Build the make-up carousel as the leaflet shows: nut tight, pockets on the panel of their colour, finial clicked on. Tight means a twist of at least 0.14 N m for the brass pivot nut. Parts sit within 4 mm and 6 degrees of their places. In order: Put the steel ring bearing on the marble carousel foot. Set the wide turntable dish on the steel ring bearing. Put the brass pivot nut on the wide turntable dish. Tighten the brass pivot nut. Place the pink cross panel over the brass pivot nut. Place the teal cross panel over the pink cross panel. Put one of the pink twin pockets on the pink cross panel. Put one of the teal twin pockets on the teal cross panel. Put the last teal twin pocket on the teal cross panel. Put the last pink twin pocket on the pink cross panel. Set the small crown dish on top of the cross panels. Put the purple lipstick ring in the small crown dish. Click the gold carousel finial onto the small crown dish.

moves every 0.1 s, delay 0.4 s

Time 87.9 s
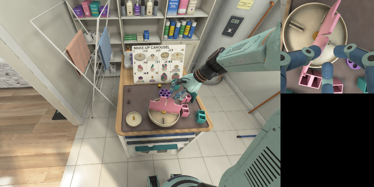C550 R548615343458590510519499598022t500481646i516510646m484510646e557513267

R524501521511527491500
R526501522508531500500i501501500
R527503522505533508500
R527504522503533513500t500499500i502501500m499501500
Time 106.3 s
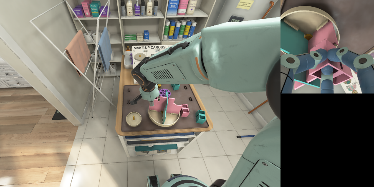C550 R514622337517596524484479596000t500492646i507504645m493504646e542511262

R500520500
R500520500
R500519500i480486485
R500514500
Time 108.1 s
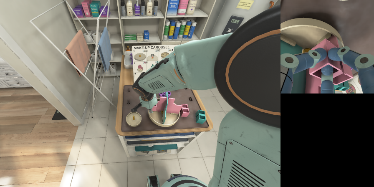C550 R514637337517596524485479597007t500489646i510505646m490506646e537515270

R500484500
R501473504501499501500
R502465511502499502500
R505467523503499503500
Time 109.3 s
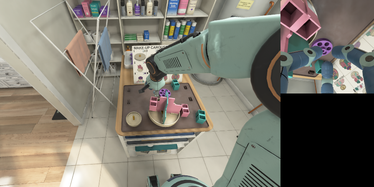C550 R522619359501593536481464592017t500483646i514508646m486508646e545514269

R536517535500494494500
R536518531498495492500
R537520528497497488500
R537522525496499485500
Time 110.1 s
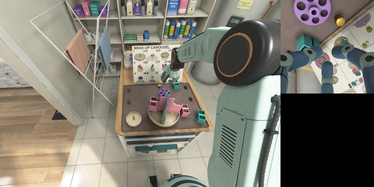C550 R552631391507593537461469587017t500483646i514508646m486508646e551530295

R508525502
R502516500500500499500
R500508499
hold
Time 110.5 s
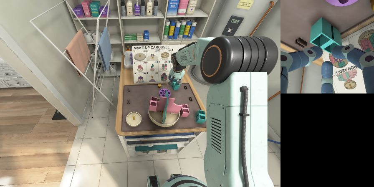C550 R566644397522592532457480588017t500483646i514508646m486508646e552539305

hold
hold
R499507501
R499513502500501500500
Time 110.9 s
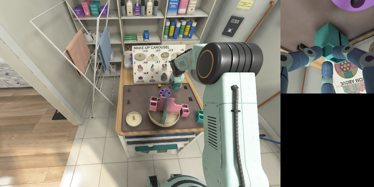C550 R567650397524592532457481588017t500483646i514508646m486508646e552541306

R499516502
R499515501
R500512499
R500509499
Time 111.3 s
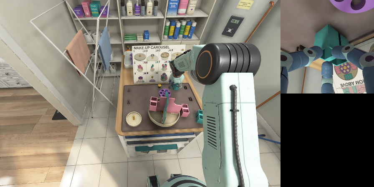C550 R567652398524592532457481588017t500483646i514508646m486508646e552543308

R500505500
hold
hold
Rt500504500i496498500m504498500
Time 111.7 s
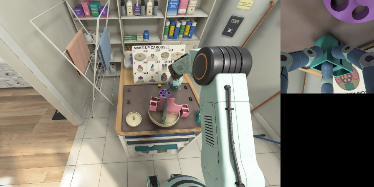C550 R567658398525592531458481589017t500483646i514508646m486508646e552546310

hold
Rt500504500i496498500m504498500
Rt500504500i496498500m504498500
Rt500504500i496498500m504498500
Rt500504500i496498500m504497500
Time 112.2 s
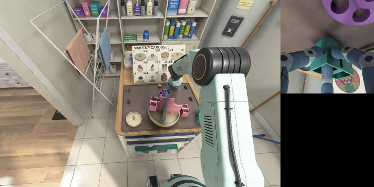C550 R567658398524592532458481589012t500486646i512507647m488507646e552546310

Rt500501500i499500500m501499500
Rt500507496i491495494m509494494
Rt500514492i482490487m518490487
Rt500518489i477486482m524487482
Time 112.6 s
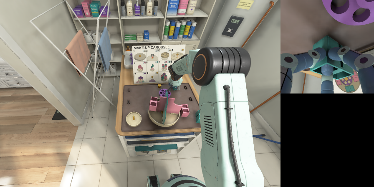C550 R567658398525592532458481589005t500490647i509505647m490505647e552546310

Ri478487483
Rm522488484
Ri479488484
hold
hold
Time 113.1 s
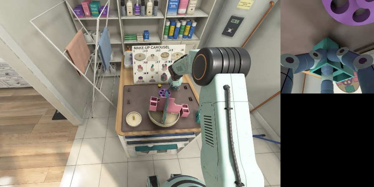C550 R567658398524592532458481589001t500492645i507504645m492504646e552546310

R500488500
R499475499500501500500
R495462495500507502500
R491454491499514505500
R487455488498524508500
R485463486498532509500
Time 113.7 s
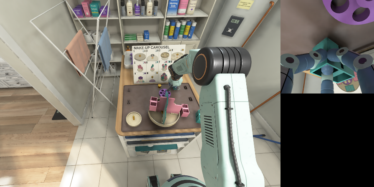C550 R567655398525592532458481589001t500492645i507504645m492504646e552543308

R484472487497535508500
R485476488497536507500
R486480488497538506500
R486483488497537504500
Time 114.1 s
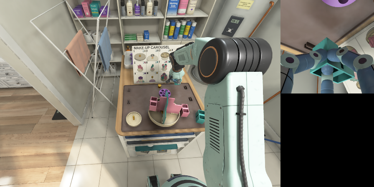C550 R562636393524594524486479597001t500492645i507504645m492504646e550536301

R486484488497537502500
R486485487497537501500
R484485486497537499500
R482485484496537498500
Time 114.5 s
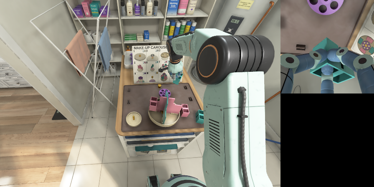C550 R556626387524597507541484590001t500492645i507504645m492504646e548536302

R477485479496536496500
R472486474497534495500
R470494472498526495500
R471503473498517497500
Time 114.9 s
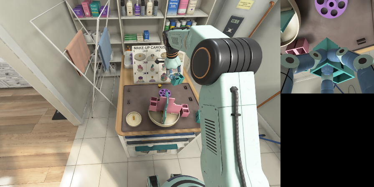C550 R550620382523597492579487560001t500492645i507504645m492504646e546538303

R481513482498508499500
R492517493499503500500
R498512499
hold
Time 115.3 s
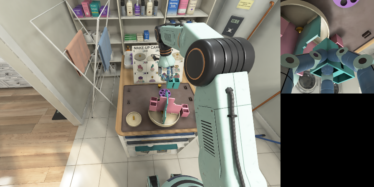C550 R537615369522595476597481515001t500492645i507504645m492504646e540536300

hold
hold
R500501500
R499502500501499501500
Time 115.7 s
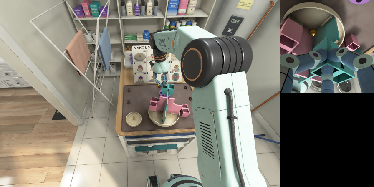C550 R534620365521594474598481510001t500492645i507504645m492504646e539536300

R499504500
R500507499
R500514500
R500518500
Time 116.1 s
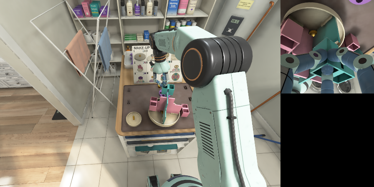C550 R534620365521594474598481510001t500492645i507504645m492504646e539536301

R500519500500501500500
R500520500
R501521500
R501519500
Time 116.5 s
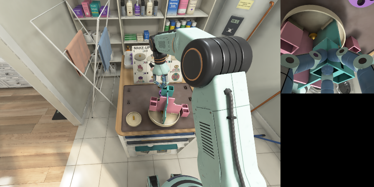C550 R533625365521595475598482511001t500492645i507504645m492504646e539537301

R500513500
R500508500
R500503500
hold
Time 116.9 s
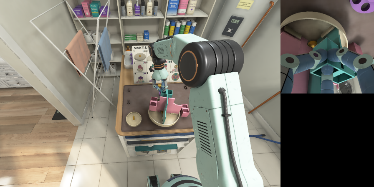C550 R534634365520595475598482510001t500492645i507504645m492504646e539540304

hold
Rt500509495i489493493m511494493
Rt500501500i499500500m501500500
Rt500498500i502501500m498501500
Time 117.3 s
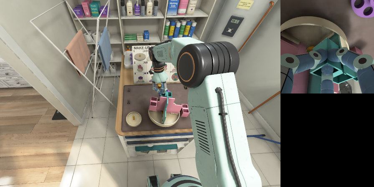C550 R534637365520595475598482510001t500492645i507504645m492504646e539541304

Rt500496500i503502500m497502500
Rt500495499i504502499m496502499
hold
Rt500498500m498501500
Rt500498501i502501501m498501501
R500494500i502501501
R500484500i502501501
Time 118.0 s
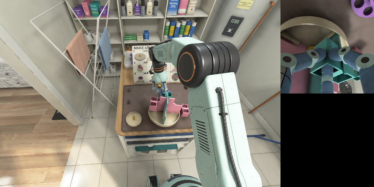C550 R534637365520595475598482510009t500487645i510506645m489507646e539541304

R505473500503499501500t500499501
R513464500508498502500
R524466498516494504500
R535479495525489506500
